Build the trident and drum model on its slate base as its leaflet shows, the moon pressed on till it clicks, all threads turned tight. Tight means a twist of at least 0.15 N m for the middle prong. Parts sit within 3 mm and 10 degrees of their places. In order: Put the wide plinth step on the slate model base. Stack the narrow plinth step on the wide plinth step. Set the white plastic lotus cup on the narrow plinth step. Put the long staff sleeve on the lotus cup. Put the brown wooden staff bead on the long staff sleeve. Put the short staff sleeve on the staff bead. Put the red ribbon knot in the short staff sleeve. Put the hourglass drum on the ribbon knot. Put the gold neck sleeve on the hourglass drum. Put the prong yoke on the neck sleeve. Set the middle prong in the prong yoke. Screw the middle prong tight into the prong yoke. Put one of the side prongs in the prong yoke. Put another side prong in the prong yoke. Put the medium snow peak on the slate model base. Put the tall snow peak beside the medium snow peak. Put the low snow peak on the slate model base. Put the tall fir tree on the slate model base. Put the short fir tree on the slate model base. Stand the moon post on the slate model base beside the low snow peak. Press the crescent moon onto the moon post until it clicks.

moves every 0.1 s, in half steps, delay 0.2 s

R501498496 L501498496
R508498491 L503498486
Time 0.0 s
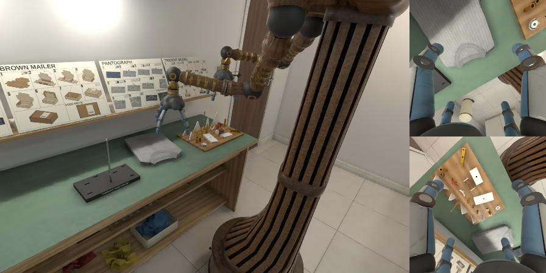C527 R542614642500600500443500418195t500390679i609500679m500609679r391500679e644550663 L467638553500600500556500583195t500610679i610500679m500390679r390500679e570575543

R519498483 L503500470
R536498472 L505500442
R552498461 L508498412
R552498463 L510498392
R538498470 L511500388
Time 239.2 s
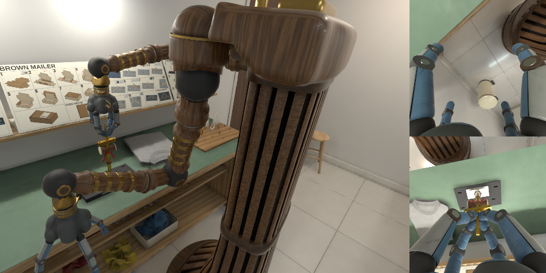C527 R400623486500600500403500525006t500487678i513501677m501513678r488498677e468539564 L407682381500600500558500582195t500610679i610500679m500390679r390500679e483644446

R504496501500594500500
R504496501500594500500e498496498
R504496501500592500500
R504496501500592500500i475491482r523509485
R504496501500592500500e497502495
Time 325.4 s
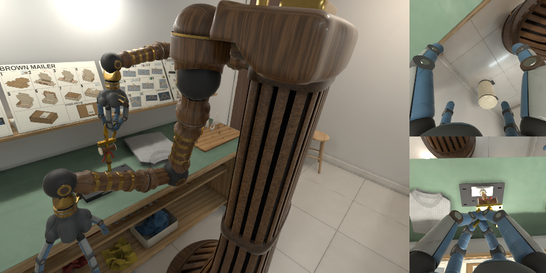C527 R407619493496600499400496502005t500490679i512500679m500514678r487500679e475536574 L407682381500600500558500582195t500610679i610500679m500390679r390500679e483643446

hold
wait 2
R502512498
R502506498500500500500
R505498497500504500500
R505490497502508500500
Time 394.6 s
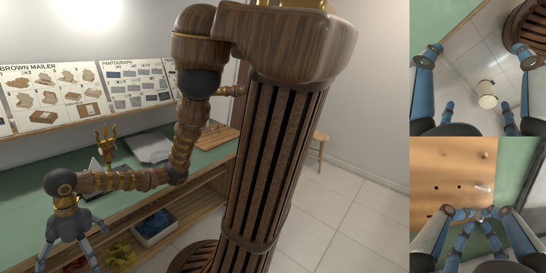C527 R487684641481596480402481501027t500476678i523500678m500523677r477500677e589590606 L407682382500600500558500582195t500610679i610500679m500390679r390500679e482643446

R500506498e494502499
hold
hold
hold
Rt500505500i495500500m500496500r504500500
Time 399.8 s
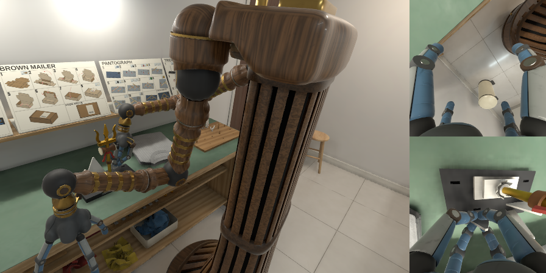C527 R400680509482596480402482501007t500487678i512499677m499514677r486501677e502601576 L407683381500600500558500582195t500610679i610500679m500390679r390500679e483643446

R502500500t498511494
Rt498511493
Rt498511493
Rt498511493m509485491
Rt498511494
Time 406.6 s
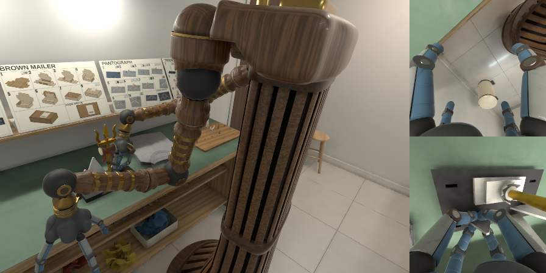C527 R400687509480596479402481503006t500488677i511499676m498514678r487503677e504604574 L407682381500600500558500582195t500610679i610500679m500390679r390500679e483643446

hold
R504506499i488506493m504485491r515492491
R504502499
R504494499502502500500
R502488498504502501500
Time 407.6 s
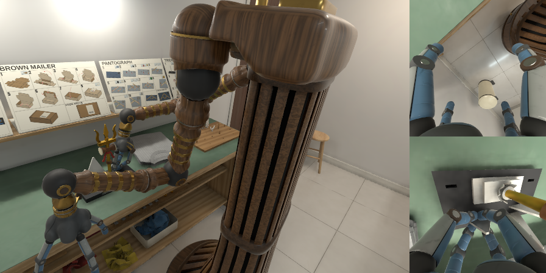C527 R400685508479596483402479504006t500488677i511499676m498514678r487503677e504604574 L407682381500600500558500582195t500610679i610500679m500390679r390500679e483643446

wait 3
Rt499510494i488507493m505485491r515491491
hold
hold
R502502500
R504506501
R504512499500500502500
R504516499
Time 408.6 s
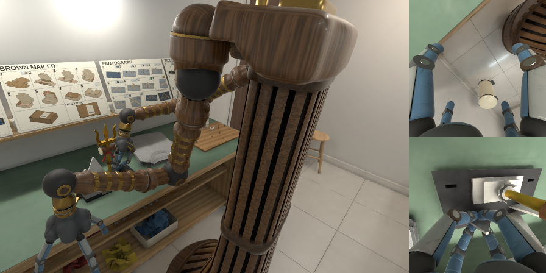C527 R400685508479596483402480504006t500488677i512499676m498514678r487503677e503604574 L407682381500600500558500582195t500610679i610500679m500390679r390500679e483643446

R502514500e498500500
R504510501
hold
hold
hold
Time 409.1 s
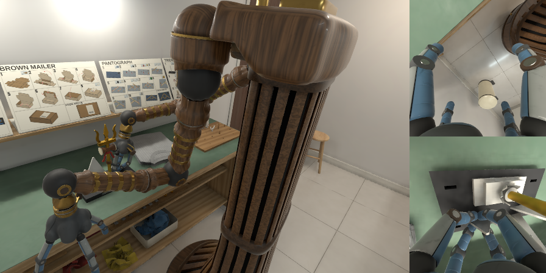C527 R400687508478596482402478504006t500488677i512499676m498514678r487503677e504605574 L407682381500600500558500582195t500610679i610500679m500390679r390500679e482643446

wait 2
R502506500
R502500500t499510494i489508494r515490491
R504492501500498500500
R504484503500498502500
R504482503500498502500
R504486501500498502500
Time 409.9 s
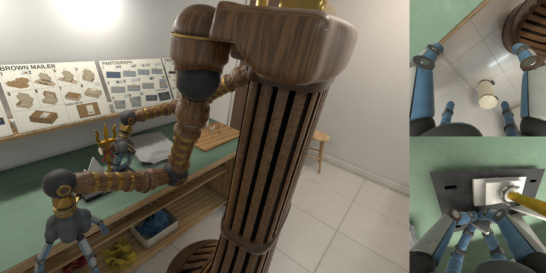C527 R400687508478596482402479504006t500488677i512499677m498514678r487503677e504604574 L407683381500600500558500582195t500610679i610500679m500390679r390500679e482643445

hold
hold
hold
hold
hold
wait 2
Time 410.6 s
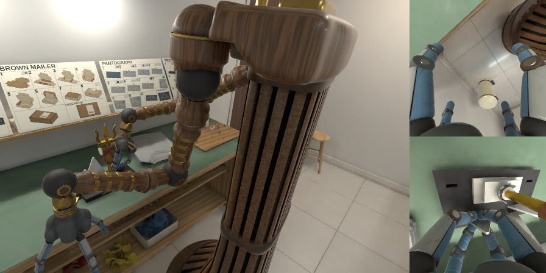C527 R400684508477596482403477503006t500488677i512499677m498514678r487503677e505604575 L407682381500600500558500582195t500610679i610500679m500390679r390500679e482643445

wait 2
R502500500
R502502500t499510494i488509493r515489490
R500506502
R500510502
R502512502500502500500
R502512500
R502510500
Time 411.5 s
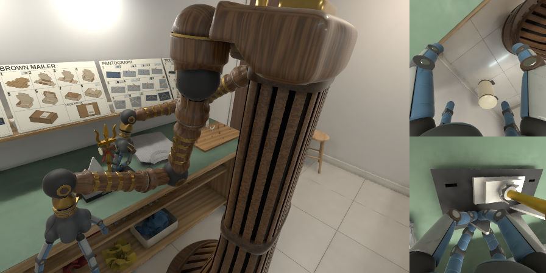C527 R400686509478596482403478503006t500488677i511499677m498514678r487503677e504604575 L407682381500600500558500582195t500610679i610500679m500390679r390500679e482643446

R502506500
R502502500
hold
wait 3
Rt499505497i494504497m503492496r508496496
Rt500499500i499500500m500499500r501500500
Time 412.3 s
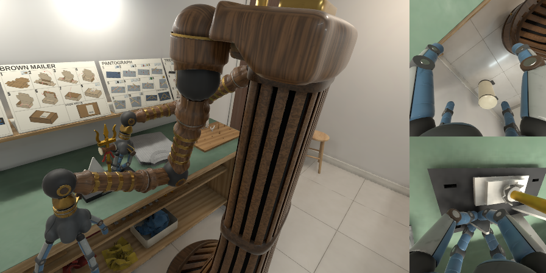C527 R399688509477596482403478504006t500488677i511499677m498514678r487503677e505606574 L407682381500600500558500582195t500610679i610500679m500390679r390500679e482643446

Ri501500500m500501500r499500500
Rt500499500i502501500m500501500r499499500
Rt500498500i502501499m500502499r499499499
Rt500497500i503500500m501502499r498499499
Rt500490501i509501501m502508500r492498500
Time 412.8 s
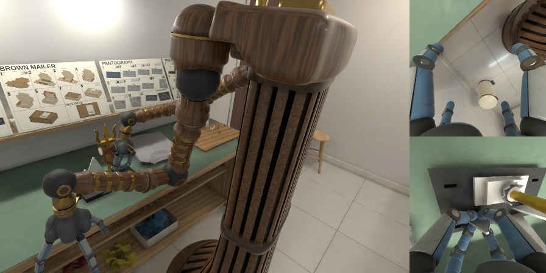C527 R399688509477596482403478504010t500487678i513498677m497516679r484504678e505606574 L407682381500600500558500582195t500610679i610500679m500390679r390500679e482643446

Rt500488501i510501501m502509500r490497500
Rt500488502i507501502m501506501r493498501
Rt500490502m501502501r498499501
Rt500494502i500501500m501500500r499499500
Rt500503500i492500496m501493497r507499497
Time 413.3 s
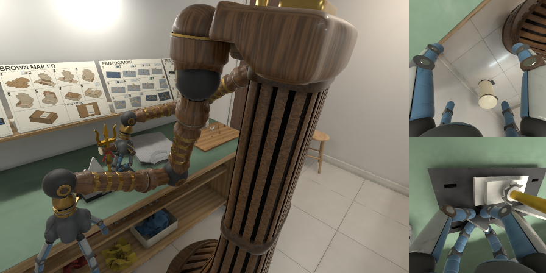C527 R399688509477596482403478504025t500479677i522499677m499523678r477501678e505605574 L407682381500600500558500582195t500610679i610500679m500390679r390500679e482643446

Rt500510497i484500492m500485492r515499493
Rt500515493i478500487m500478487r522500488
Ri484500491m500484491r516500491
Rt500490505i513502506m501512507r488499506
Rt500488507i517504508m502516509r485498508
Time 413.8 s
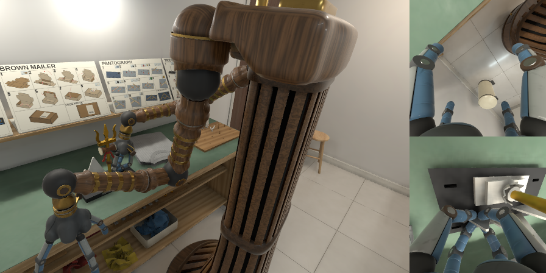C527 R399688509477596482403478504009t500485674i513498673m499514673r486501673e504606574 L407683381500600500558500582195t500610679i610500679m500390679r390500679e482643446

Rt500486507i519504508m502518508r483498508
Rt500487504i510501502m501509502r490499502
Rt500487503i502500499m500502499r492499501
Rt500488502m500499498r493499500
Rt500489503r494500501
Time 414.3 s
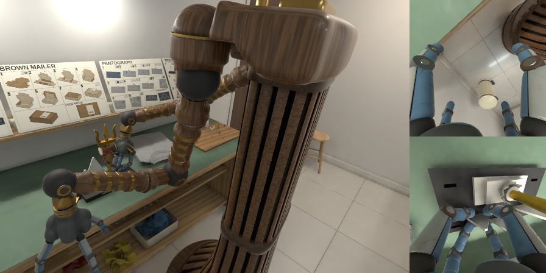C527 R399688509477596482403477504033t500477678i530501681m500530681r474500679e504605574 L407682381500600500558500582195t500610679i610500679m500390679r390500679e482643446

hold
Rt500495502i497499499m500497499r499500500
Rt500502499i491499496m500491496r508500497
Rt500508497i485500493m500485493r515500494
Rt500510495i483500491m500483491r518500491
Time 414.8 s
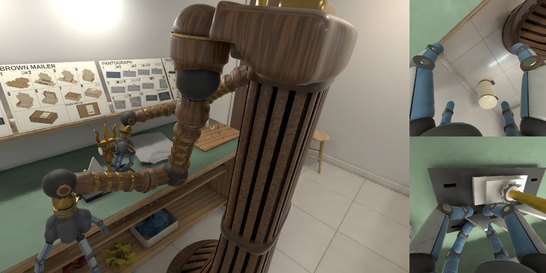C527 R399688509477596482403478504036t500472677i528500679m500528679r470500678e504605574 L407683381500600500558500582195t500610679i610500679m500390679r390500679e482643446

R502492500t500507497i489500495m500490495r512500494
R504476501t500492504i513500506m500514506r489500506
R506452501t500490506i518502508m501519508r484499508e493480515
R506442503i517502507m501518508r484499508e491474517
R504464503i505501502m500505502r495500502
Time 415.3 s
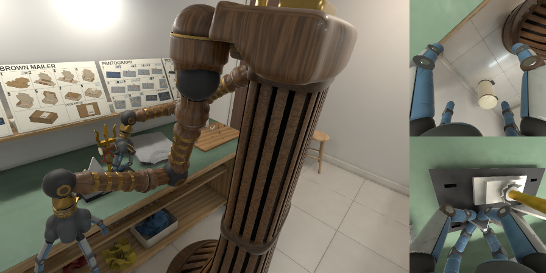C527 R400686509477596482403478504017t500480674i517499674m499516673r483501673e505605574 L407683381500600500558500582195t500610679i610500679m500390679r390500679e482643446

Ri498500499m500498499
Rr502500499
hold
R502496500
R504484501
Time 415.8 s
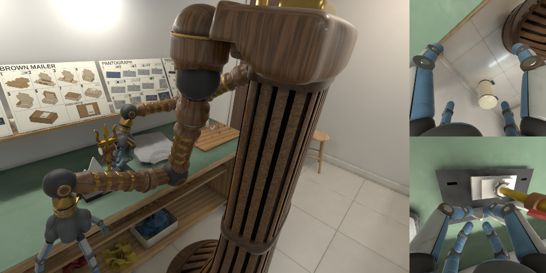C527 R400679509477596482403478504038t500472679i529500679m500529679r470500679e504602577 L407683381500600500558500582195t500610679i610500679m500390679r390500679e483643446

R506472503
R510458510
R521450520
R535452541e529484540
R551460556e546484549
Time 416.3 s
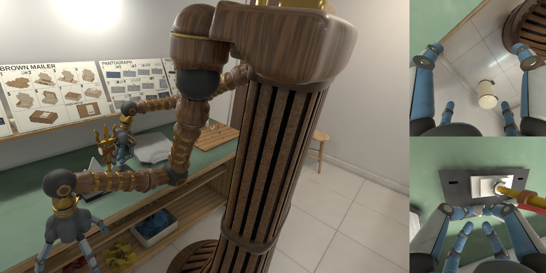C527 R401674510477596482403477504037t500472679i528500679m500529679r471500679e505600579 L407683381500600500558500582195t500610679i610500679m500390679r390500679e483643446

R562466570500500498500e562488552
R569470580502500498500e570490552
R572476582e576490551
R572478582
R572482582501500496500
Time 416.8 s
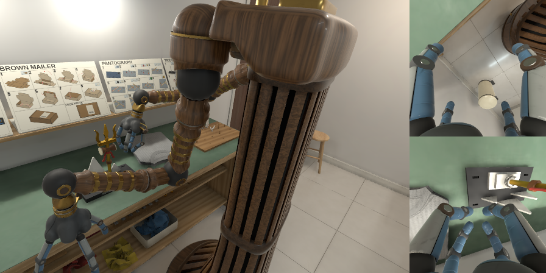C527 R414663526477596483403477504037t500472679i528500679m500529679r471500679e519597592 L407682381500600500558500582195t500610679i610500679m500390679r390500679e482643446

R572484582503500496500e578484539
R570484582e581480537
R572484582e582480531
R572484582501498496500
R572486584503498496500
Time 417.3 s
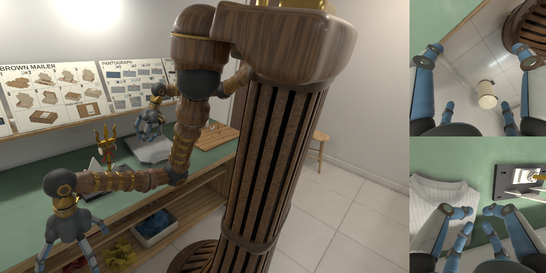C527 R433658549477596484403477503037t500472679i528500679m500529679r471500679e543594604 L407682381500600500558500582195t500610679i610500679m500390679r390500679e482643445

R572488582
R572488582e583476515
R570486582502500498500e579468515
R570486582
R570486582503500496500
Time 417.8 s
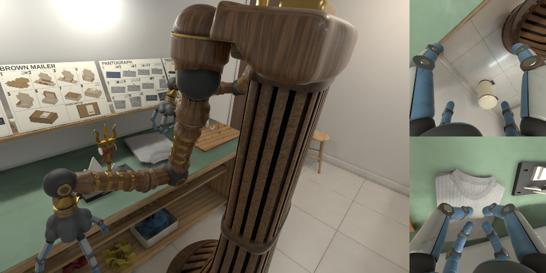C527 R452654572478596485402478502037t500472679i528500679m500529679r471500679e568589609 L407682382500600500558500582195t500610679i610500679m500390679r390500679e482643445

R570486582
R569486580e565472500
R570486582502500498500e565470498
R570486582e562476493
R571488580502500498500e556476492
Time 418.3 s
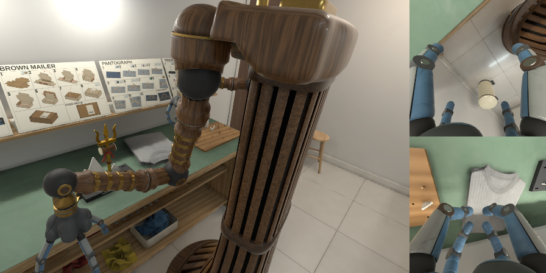C527 R471651595479597487402479502037t500472679i528500679m500529679r471500679e590582610 L407682382500600500558500582195t500610679i610500679m500390679r390500679e482643446

R569488580e552474493
R568488582502500498500e546476492
R568486582e542478492
R569488580502500498500e538478491
R569490580e534478492
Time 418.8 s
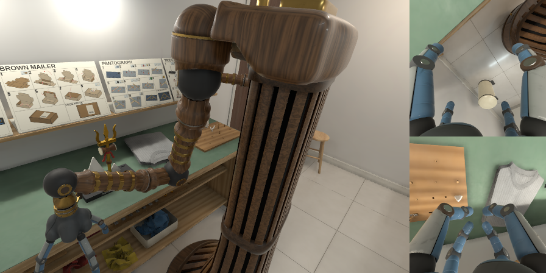C527 R490648618480597488402480501037t500472679i528500679m500529679r471500679e607576608 L407682382500600500558500582195t500610679i610500679m500390679r390500679e482643445

R568490582504502499500
R568492584505502497500
R568494584
R566498583502500498500e513484498
R564502583504500499500e508482501
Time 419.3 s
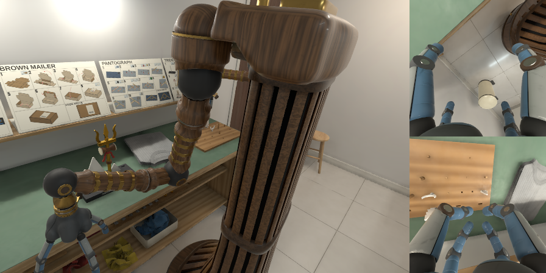C527 R508646642481598490402481501037t500472679i528500679m500529679r471500679e617571605 L407682382500600500558500582195t500610679i610500679m500390679r390500679e482643445

R562508583505500497500e499488504
R558518584505500497500e491498506
R546534580504500499500e480506509
R532548569506500499500
R513560553507500497500
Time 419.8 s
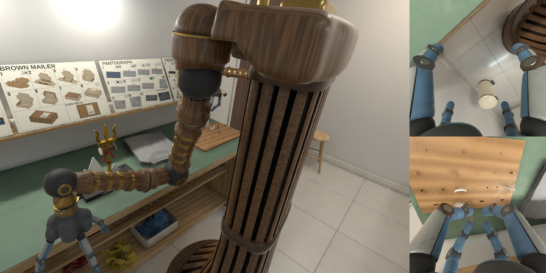C527 R525648665482598492402482500037t500472679i528500679m500529679r471500679e618568605 L407682382500600500558500582195t500610679i610500679m500390679r390500679e482643445

R499568536507500497500
R490564523507500497500
R488556510e466522508
R489542504
R492528501
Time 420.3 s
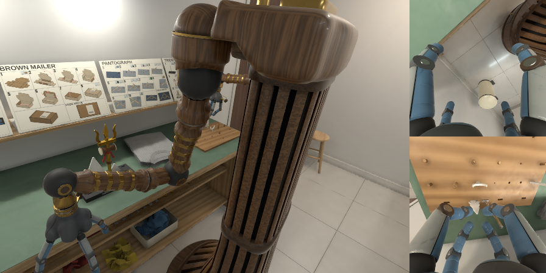C527 R529664680483598494401483499037t500472679i528500679m500529679r471500679e609574607 L407682382500600500558500582195t500610679i610500679m500390679r390500679e482643445

R494514497
R499504496
hold
R500498498
hold
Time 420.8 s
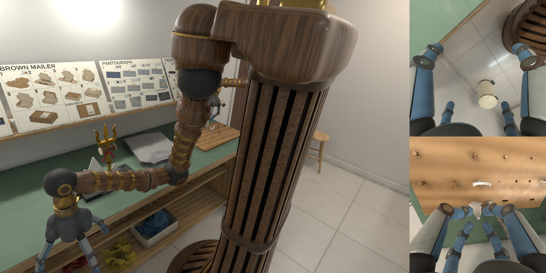C527 R527672681484599495401484499037t500472679i528500679m500529679r471500679e605577607 L407682382500600500558500582195t500610679i610500679m500390679r390500679e482643445

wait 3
R499496496
hold
R499496496
hold
hold
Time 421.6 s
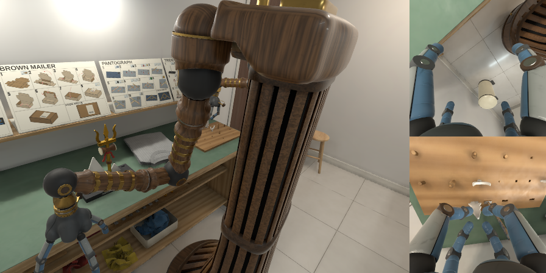C527 R527672681484599496401484499037t500472679i528500679m500529679r471500679e605577607 L407682382500600500558500582195t500610679i610500679m500390679r390500679e482643445

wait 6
R501504496t500502500i498500500m500498500r502500500
R501514496t500504499i495500498m500495498r506500498
R501528496t500502500i498500500m500498500r503500500
R501538496502500498500t500502499i497500499m500497499r503500499
R499540496t500506497i492500496m500492496r508500496
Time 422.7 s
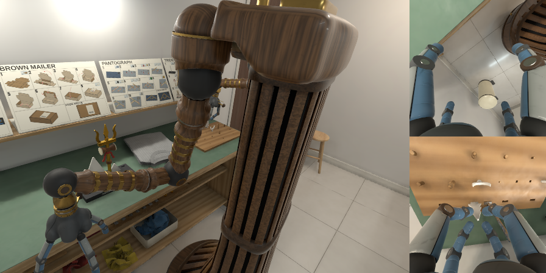C527 R527673681484599496401484499034t500474679i527500678m500527678r473500679e605578607 L407682382500600500558500582195t500610679i610500679m500390679r390500679e482643445

R498536498t500501500i500499500m500501500r501500500e482514501
R500524498t500503499i496500498m500496498r505500498
R501512496t500506497i492500496m500492496r509500495
R503504496t500498501i502500502m500502502r497500501
Rt500498502i503500502m500503502r498500502
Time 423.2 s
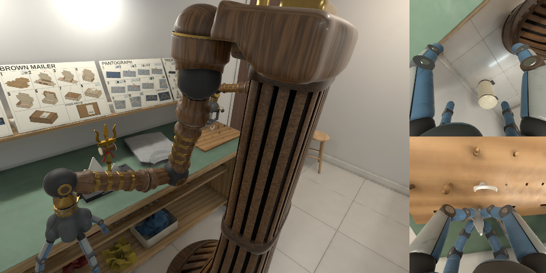C527 R526683681484599496401484499026t500477677i522500677m500523677r479500677e602583607 L407682382500600500558500582195t500610679i610500679m500390679r390500679e482643445

Rt500502499i498500499m500498499r503500499
Rt500509496i489500494m500489494r512500494
Rt500500501i502500502m500502502r498500502
Rt500494504i508500505m500507505r492500505
Rt500498501i503501501m500503502r498499501
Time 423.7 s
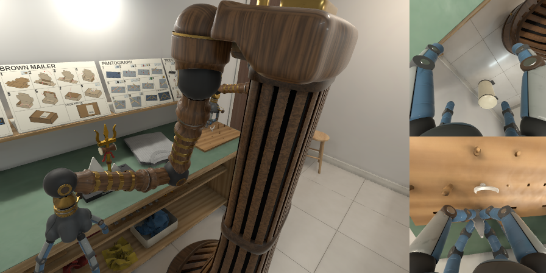C527 R527684681484599496401484499015t500482675i517500674m500517674r485500674e602583606 L407682382500600500558500582195t500610679i610500679m500390679r390500679e482643445

Rt500507496i490500495m500491495r510500495
Rt500512494i483500491m500484491r517500491
Rt500501502i501500503m500500503r499500503
Rt500496502i505501503m501505503r496498502
Rt500500499i499502499m502499499r503497498
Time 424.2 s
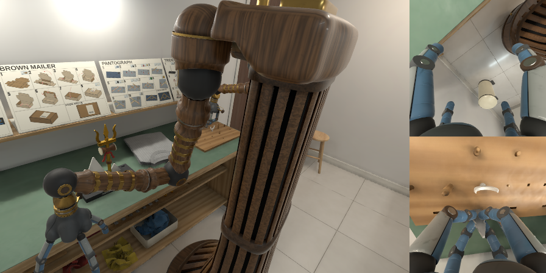C527 R527684680484599496401484499011t500484675i515499674m499515674r486501675e602583606 L407682382500600500558500582195t500610679i610500679m500390679r390500679e482643445

Rt500507495i490501493m501489493r511499493
Rt500510496i486500493m500486493r514500493
Ri489500495m500489495r512500494
Ri491502496m502491496r511498495
Ri492503496m502491495r511497494
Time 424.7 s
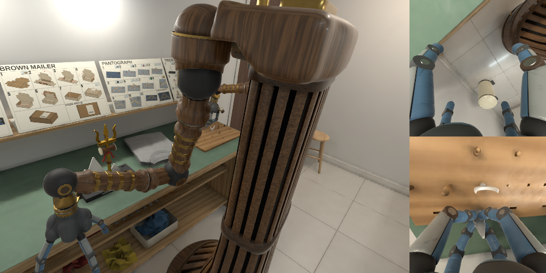C527 R527684681485599496401484499009t500485675i514498674m499514674r487501675e602583606 L407682382500600500558500582195t500610679i610500679m500390679r390500679e482643445

hold
Ri492504495
R499496496
R499490496r511496493
R501478496
R505452497500498502500
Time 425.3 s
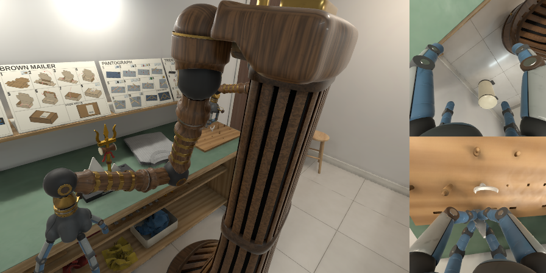C527 R527684680485599497401485499009t500485676i513498675m499514675r487502676e602583606 L407682382500600500558500582195t500610679i610500679m500390679r390500679e482643445

R507428495500496502500e523466506
R510410492502492500500t500507496i492505496m503491495r511495494e529456507
R511404484502488498500e534452504
R503404470502484498500e534452502
R494410456502478498500i492506496r512494493
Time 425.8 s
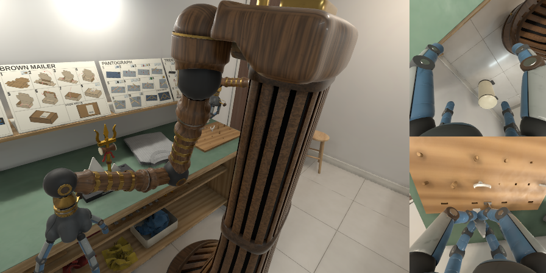C527 R528668679484599497401484495009t500485676i513498675m499514675r487501676e608576607 L407682382500600500558500582195t500610679i610500679m500390679r390500679e482643445

R477422437502472498500
R461436424504468499500
R447454415504466499500e501476506
R435468411502466498500e485480514
R429478412503466496500r512493493e472488517
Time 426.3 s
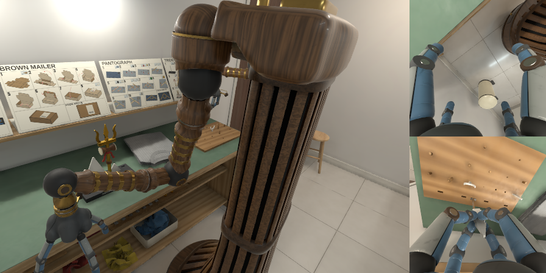C527 R523647664487599499405487471009t500485676i513499675m499514675r487501676e617566606 L407682382500600500558500582195t500610679i610500679m500390679r390500679e482643445

R427484413505466497500e466494518
R423488412504468499500t499507496i492507496e458496521
R425492413502468498500e451496523
R425494413502468498500e443498524
R424494415502468498500t499507496i492507495m504491495r512492493e434500525
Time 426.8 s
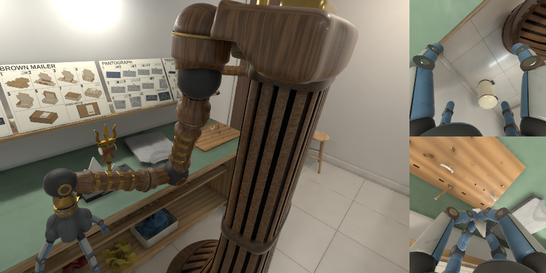C527 R503642641490599500419491443009t500485676i513499676m499514675r487501676e611562610 L407682382500600500558500582195t500610679i610500679m500390679r390500679e482643446

R424494417502468498500e431498524
R424496417502468498500e425500523
R422496414505468497500e417502521
R422496414504468499500e411502518
R424496417502468498500e408496515
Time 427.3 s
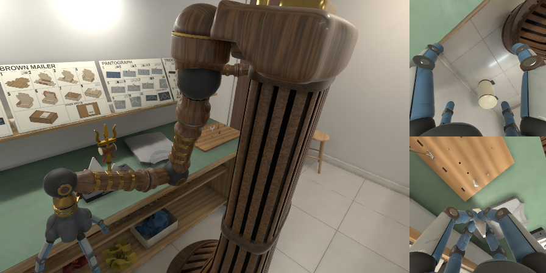C527 R485642621492600500437495422009t500485676i513499675m499514675r487501676e594561616 L407682382500600500558500582195t500610679i610500679m500390679r390500679e483643446

R424498417502468498500t499507495i493508495r512491492e402496512
R424498415502470498500
R424496415503470496500
R422496416503468496500
R422498416502468498500e390498490
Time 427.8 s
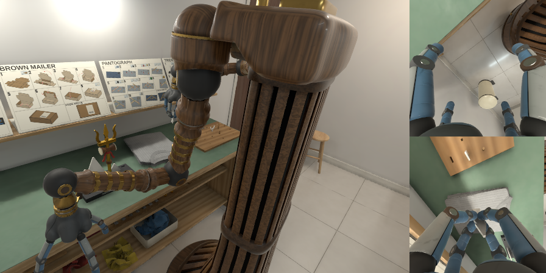C527 R462642596495600501465499406009t500485676i513499675m499514675r487501675e569560620 L407682382500600500558500582195t500610679i610500679m500390679r390500679e483643446

R424498417502468498500e393492486
R431498422502470498500e396494481
R458498450500482500500t499507496i493509496m505491495r511490493
R487498481
R502498500500500502500
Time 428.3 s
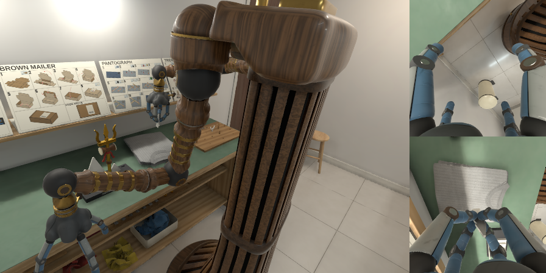C527 R442641575498600502494502400009t500485676i513499675m499514675r487501675e539559617 L407682381500600500558500582195t500610679i610500679m500390679r390500679e483643446

hold
R497498495500498500500
R468498466500488498500
R437498433502476498500
R422498414503468496500e392492460
